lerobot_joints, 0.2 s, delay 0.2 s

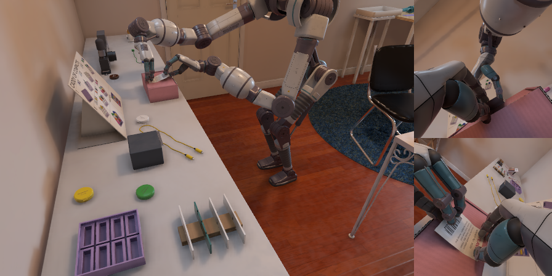R joints 90 13 -40 64 75 -87 -60, 879 2 919, 8 3 -100, -4 100 3, 24, tips 25 36 153, 30 81 154, 6 81 154. L joints 45 13 -39 113 -56 -51 62, 776 2 922, 87 6 -50, -50 -2 -87, 0, tips 22 -49 153, 30 -68 154, 6 -68 154. Torso joints 417. Base. Camera 981 1407 1448, -23 -79 -56, -95 30 -2
{"right_j1.pos": 90.1, "right_j2.pos": 13.5, "right_j3.pos": -39.6, "right_j4.pos": 63.6, "right_j5.pos": 75.0, "right_j6.pos": -86.6, "right_j7.pos": -60.3, "right_grip.pos": 20, "right_thumb_x.pos": 25.1, "right_thumb_y.pos": 36.2, "right_thumb_z.pos": 153.4, "right_index_x.pos": 30.3, "right_index_y.pos": 80.8, "right_index_z.pos": 154.4, "right_middle_x.pos": 6.1, "right_middle_y.pos": 81.2, "right_middle_z.pos": 154.4, "left_j1.pos": 44.8, "left_j2.pos": 13.0, "left_j3.pos": -39.1, "left_j4.pos": 112.6, "left_j5.pos": -55.6, "left_j6.pos": -50.9, "left_j7.pos": 62.3, "left_grip.pos": 0, "left_thumb_x.pos": 22.0, "left_thumb_y.pos": -48.7, "left_thumb_z.pos": 153.0, "left_index_x.pos": 29.5, "left_index_y.pos": -68.5, "left_index_z.pos": 154.4, "left_middle_x.pos": 6.0, "left_middle_y.pos": -68.5, "left_middle_z.pos": 154.2, "t1.pos": 416.6, "forward.pos": 0.0, "left.pos": 0.0, "turn_left.pos": 0.0}

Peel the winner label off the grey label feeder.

{"right_j1.pos": 90.5, "right_j2.pos": 12.8, "right_j3.pos": -39.5, "right_j4.pos": 61.1, "right_j5.pos": 75.0, "right_j6.pos": -85.8, "right_j7.pos": -62.4, "right_grip.pos": 24, "right_thumb_x.pos": 17.9, "right_thumb_y.pos": 32.0, "right_thumb_z.pos": 153.9, "right_index_x.pos": 30.4, "right_index_y.pos": 80.7, "right_index_z.pos": 154.4, "right_middle_x.pos": 6.1, "right_middle_y.pos": 80.7, "right_middle_z.pos": 154.9, "left_j1.pos": 44.9, "left_j2.pos": 13.0, "left_j3.pos": -39.0, "left_j4.pos": 112.5, "left_j5.pos": -55.5, "left_j6.pos": -50.9, "left_j7.pos": 62.3, "left_grip.pos": 12, "left_thumb_x.pos": 21.2, "left_thumb_y.pos": -38.8, "left_thumb_z.pos": 152.6, "left_index_x.pos": 29.5, "left_index_y.pos": -73.6, "left_index_z.pos": 154.4, "left_middle_x.pos": 6.0, "left_middle_y.pos": -73.5, "left_middle_z.pos": 154.2, "t1.pos": 416.3, "forward.pos": 0.0, "left.pos": -0.1, "turn_left.pos": 0.0}
